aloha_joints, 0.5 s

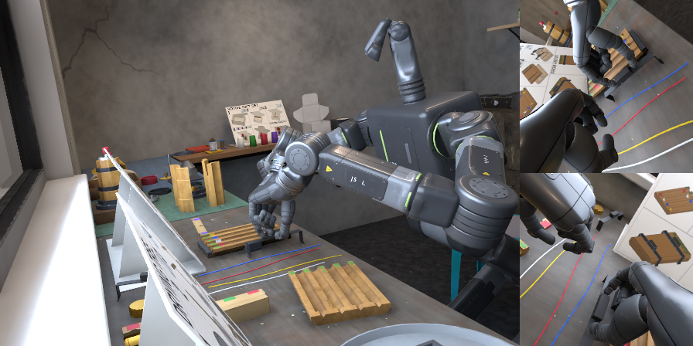R joints 82 15 -66 109 43 -94 76, 500 58 50, -3 21 -98, 99 12 0, 30, tips 15 15 125, 15 76 125, 6 44 75, -10 40 66, -21 39 60. L joints 78 51 -53 104 90 -70 -34, 536 172 69, 25 0 -97, -24 97 -6, 4, tips 18 -33 107, 18 -61 108, 6 -44 75, -10 -40 66, -21 -39 60. Torso joints 170. Base. Camera 793 1083 390, -26 -95 -18, -95 28 -12
[1.364, 0.893, -0.926, 1.823, 1.567, -1.225, -0.585, 0.05, 0.018, -0.033, 0.107, 0.018, -0.061, 0.108, 0.006, -0.044, 0.075, -0.010, -0.040, 0.066, -0.021, -0.039, 0.060, 1.428, 0.259, -1.154, 1.895, 0.755, -1.634, 1.333, 0.31, 0.015, 0.015, 0.125, 0.015, 0.076, 0.125, 0.006, 0.044, 0.075, -0.010, 0.040, 0.066, -0.021, 0.039, 0.060, 0.170, 0.000, 0.000, 0.000]

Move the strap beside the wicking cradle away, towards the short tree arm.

[1.364, 0.893, -0.926, 1.823, 1.567, -1.225, -0.585, 0.05, 0.017, -0.032, 0.106, 0.018, -0.061, 0.107, 0.006, -0.044, 0.075, -0.010, -0.040, 0.067, -0.021, -0.038, 0.060, 1.427, 0.259, -1.155, 1.895, 0.753, -1.633, 1.334, 0.21, 0.015, 0.022, 0.125, 0.015, 0.074, 0.125, 0.006, 0.044, 0.075, -0.010, 0.040, 0.066, -0.021, 0.039, 0.060, 0.170, 0.000, 0.000, 0.000]
